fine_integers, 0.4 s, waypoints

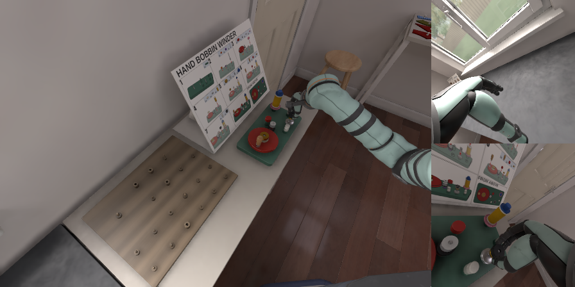R 72 -657 78, 0 0 -100, -16 -99 0, 17, tips 10 24 104, 20 53 105, 6 54 105. L 537 159 319, 0 0 -100, -100 0 0, 81, tips 13 10 103, 18 -89 104, 3 -90 105. Base. Camera 402 -136 612, -7 -60 -79, -100 8 3
7170,-65693,7803,-31287,2493,3,1721,1007,2398,10373,2024,5347,10487,577,5410,10459,53709,15855,31868,22218,-22208,-53,8060,1275,1032,10332,1780,-8903,10426,344,-8951,10525,0,0,0

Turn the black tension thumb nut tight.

7259,-65765,7837,-30372,8151,37,206,1759,4703,9467,1824,4314,10159,516,4412,10073,53759,15862,31838,22211,-22199,-43,8060,1275,1032,10332,1780,-8903,10426,344,-8951,10525,0,-3,-2
